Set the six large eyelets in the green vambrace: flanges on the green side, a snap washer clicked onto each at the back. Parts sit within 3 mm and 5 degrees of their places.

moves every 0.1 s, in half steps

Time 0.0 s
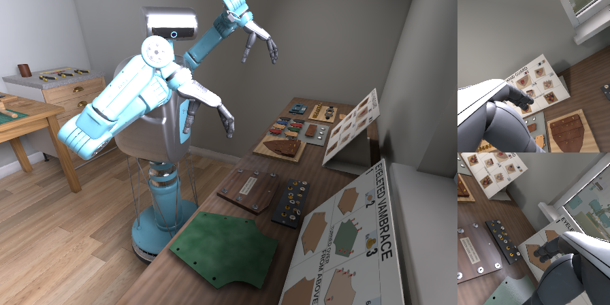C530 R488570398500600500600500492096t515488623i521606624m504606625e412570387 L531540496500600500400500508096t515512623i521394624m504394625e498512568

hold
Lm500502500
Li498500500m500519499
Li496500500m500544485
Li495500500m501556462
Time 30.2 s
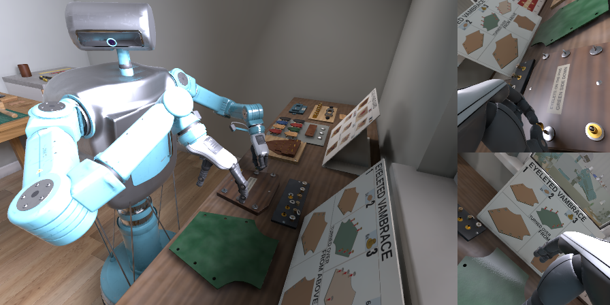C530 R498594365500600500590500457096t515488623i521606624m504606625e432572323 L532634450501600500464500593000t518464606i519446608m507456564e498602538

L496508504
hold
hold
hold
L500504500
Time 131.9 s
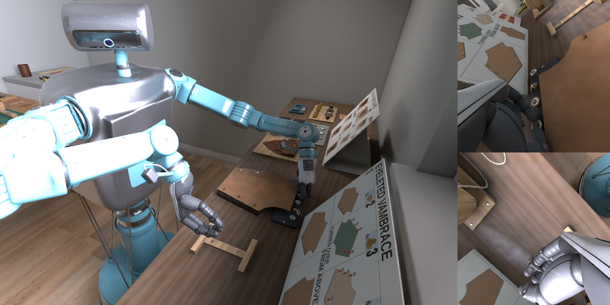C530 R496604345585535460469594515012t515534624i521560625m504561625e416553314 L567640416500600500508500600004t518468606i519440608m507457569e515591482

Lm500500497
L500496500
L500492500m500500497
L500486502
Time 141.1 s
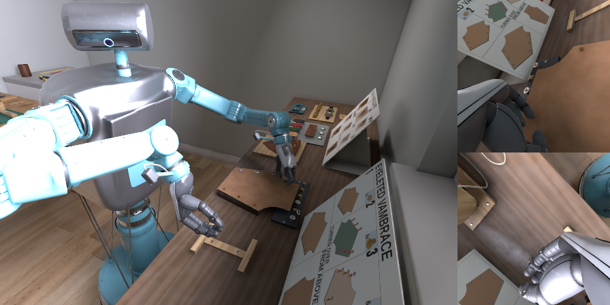C530 R496604345585535460469594515012t515534624i521560625m504561625e416553314 L554635430500600501469499595013t517473606i517433608m506456574e509599514

L523500438500534500500
L523500438498534498500
L523500438498534498500
L521502436500536500500
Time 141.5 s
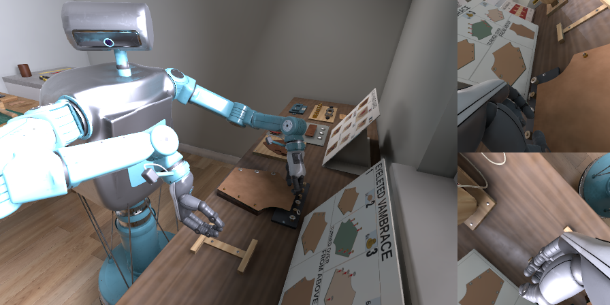C530 R496604345585535460469594515012t515534624i521560625m504561625e416553314 L559635417500600500493500600013t517473606i517433608m506456574e514596497

L521502438500534500500
L518508450500522498500
L514516466500510498500
L508520484
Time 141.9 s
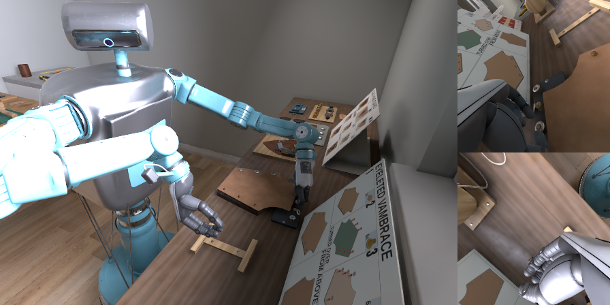C530 R496604345585535460469594515012t515534624i521560625m504561625e416553314 L562637407500600500508500600013t517473606i517433608m506456574e515590479

L504518494
L500516500
L500510500
L500506500
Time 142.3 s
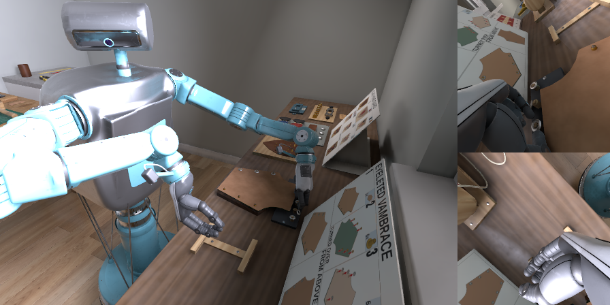C530 R496604345585535460469594515012t515534624i521560625m504561625e416553314 L562640407500600500508500600013t517473606i517433608m506456574e514591478

hold
hold
hold
Lt500496500i500505500
Lt500495500i501505500
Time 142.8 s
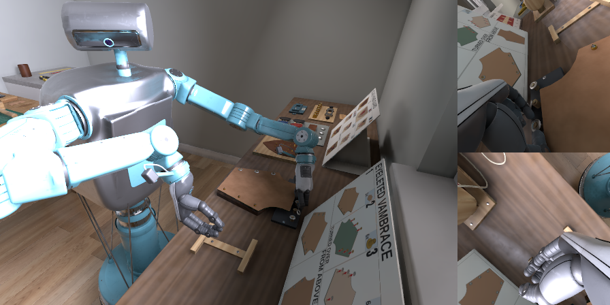C530 R496604345585535460469594515012t515534624i521560625m504561625e416553314 L562640407500600500508500600011t517471606i517435608m506456574e514591478

Li501505500
Li501506500
Li500505500
Lt500501500i500501499
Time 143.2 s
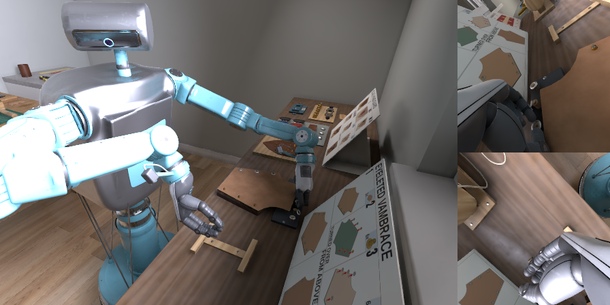C530 R496604345585535460469594515012t515534624i521560625m504561625e416553314 L562640406500600500508500600005t517469607i518441609m506456574e514591478

Lt500500499i500502498m500500499
Lt501499499i501503498m500500497
hold
Lt501497499i501504499m500500497
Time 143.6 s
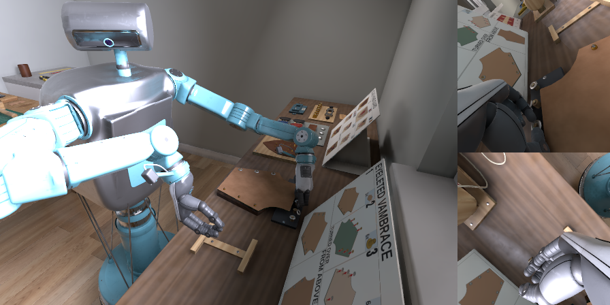C530 R496604345585535460469594515012t515534624i521560625m504561625e416553314 L562640406500600500508500600005t518468606i519441608m507456572e514591478

Lt500497499m500500497
Lm500500497
Lm500500497
Lm500500497
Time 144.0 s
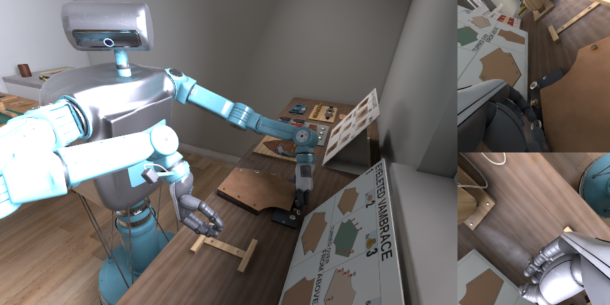C530 R496604345585535460469594515012t515534624i521560625m504561625e416553314 L562640407500600500508500600004t518468606i519440608m507456568e514591478

L500498500m500500497
L500494500
L500488500i501505498m500499498
L500482500
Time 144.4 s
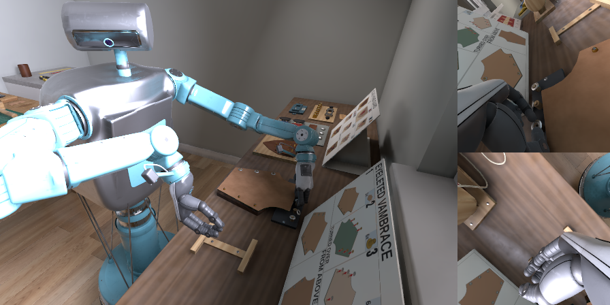C530 R496604345585535460469594515012t515534624i521560625m504561625e416553314 L562638407500600500508500600005t518468607i519441608m507456565e515591478

L486478504500498500500
L466476508500494500500
L440484516500486500500
L420492521500476500500e491538588
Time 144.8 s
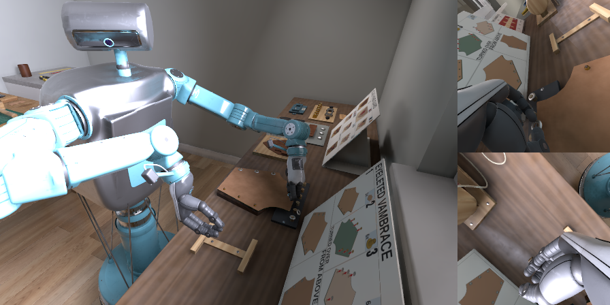C530 R496604345585535460469594515012t515534624i521560625m504561625e416553314 L553634409501600500500500600005t518468607i519441608m507455565e514595487

L406498523500470502500
L400496523498468502500
L398496523500466502500
L398496523500466502500
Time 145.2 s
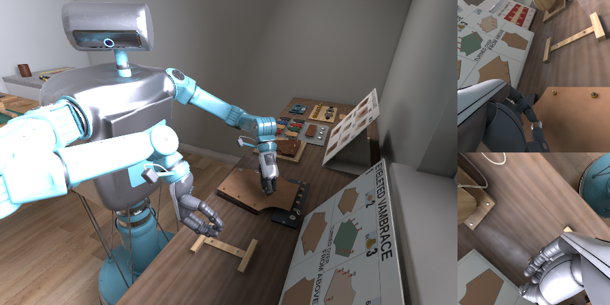C530 R496604345585535460469594515012t515534624i521560625m504561625e416553314 L532634415501600501476500597005t518468607i519441608m507455565e510602504

L398496523500466502500
L398496523500466502500
L398498523500466502500
L400498523500468502500
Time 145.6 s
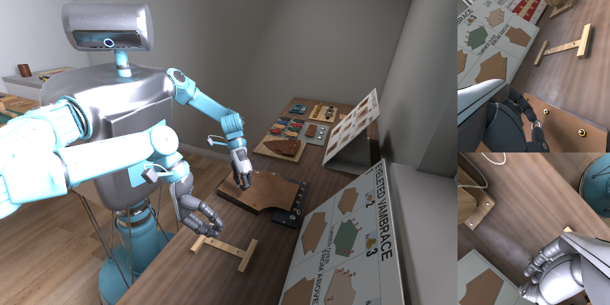C530 R496604345585535460469594515012t515534624i521560625m504561625e416553314 L511633420500600500452500588005t518468607i519441608m507455565e505608510

L416496519500472500500
L442498512500480500500
L468502506500490502500
L488508502
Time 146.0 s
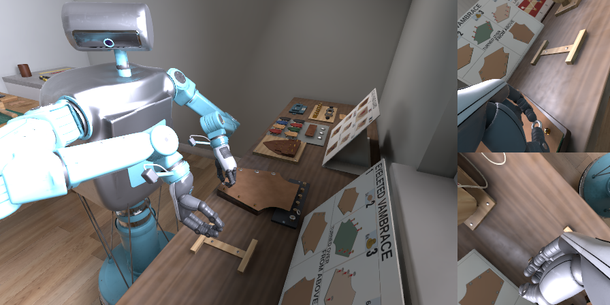C530 R496604345585535460469594515012t515534624i521560625m504561625e416553314 L500633423500600499442501581005t518468607i519441608m507455565e501613509

hold
L500504500502500500500
hold
hold
hold
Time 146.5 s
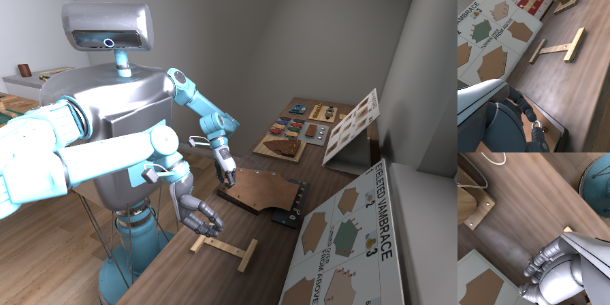C530 R496604345585535460469594515012t515534624i521560625m504561625e416553314 L500634423500600500442500581005t518468607i519441608m507455565e501613509

L500506500
L500512500
L500516500
L500516500
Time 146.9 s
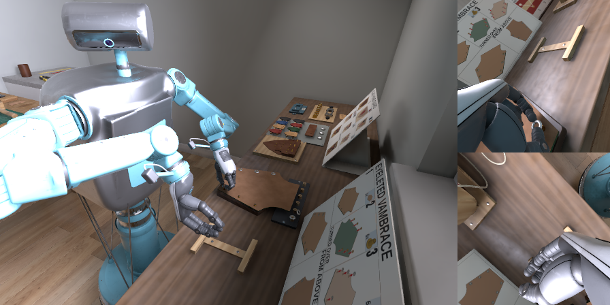C530 R496604345585535460469594515012t515534624i521560625m504561625e416553314 L500636423500600500442500581005t518468607i519441608m507455565e500614509

L498514500
L500510500
L500508500
L500508500
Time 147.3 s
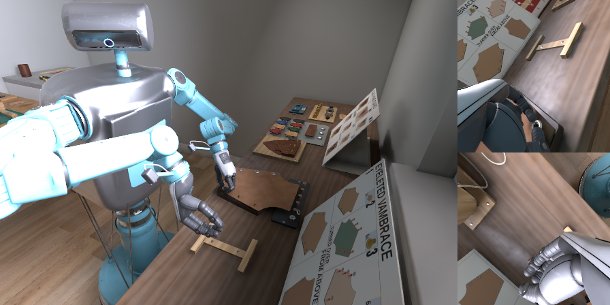C530 R496604345585535460469594515012t515534624i521560625m504561625e416553314 L500638423500600500442500581005t518468607i519441608m507455565e499615510

hold
hold
hold
Lt500499499i500502499
Lt499500500i500501500
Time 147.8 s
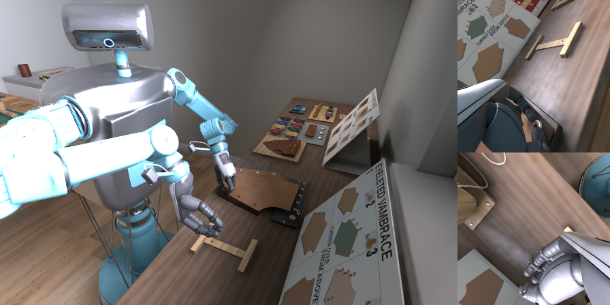C530 R496604345585535460469594515012t515534624i521560625m504561625e416553314 L500639423500600500442500581005t518468607i519441608m507455565e499615510

Lt500501500i500499500
Lt500502500i500498500
Lt500503501i500497500
Lt500502500i499496500m500501502
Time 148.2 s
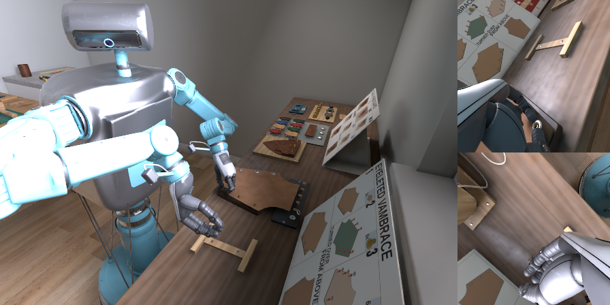C530 R496604345585535460469594515012t515534624i521560625m504561625e416553314 L500639423500600500442500581008t518469607i519439608m507455565e499615510

Lt500500499m500501505
Lt500499499i499499499m500501507
L500498500m500500506
L500492502m500500504
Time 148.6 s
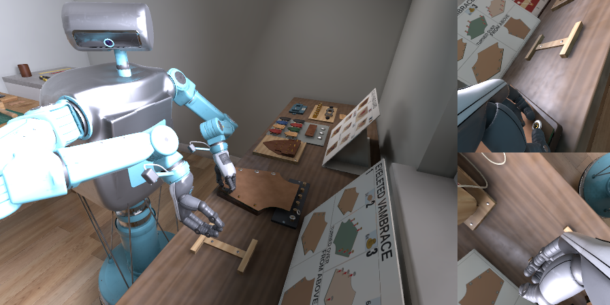C530 R496604345585535460469594515012t515534624i521560625m504561625e416553314 L500639423500600500442500581008t518470606i518437608m507456571e499615510

L500490502m500500503
hold
hold
hold
Lt500495500i501505500
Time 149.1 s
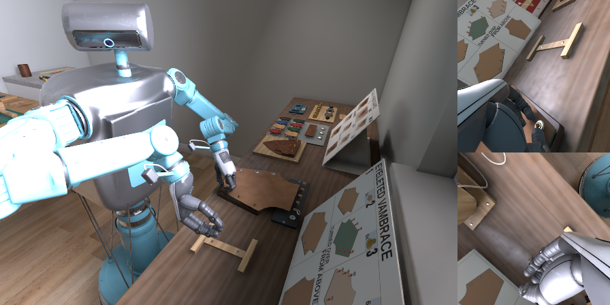C530 R496604345585535460469594515012t515534624i521560625m504561625e416553314 L500637423500600500442500581008t518469606i518437608m507456574e499614510

hold
hold
Lt500499499i500501499m500500499
Lt500502500i500501500m499500500
Lt500503500
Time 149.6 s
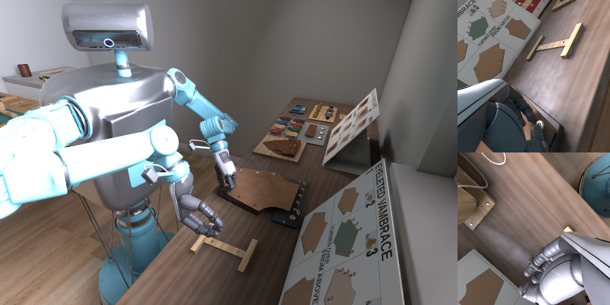C530 R496604345585535460469594515012t515534624i521560625m504561625e416553314 L500637423500600500442500581001t518465606i519441607m506456574e499614510

Lt500500499i500503499m500500499
Lt500501500i499500500m500500501
L500502500t500498499i500502499m500500499
L500506498t500499501i500499501m500500501
L500512498t500499500i500501500
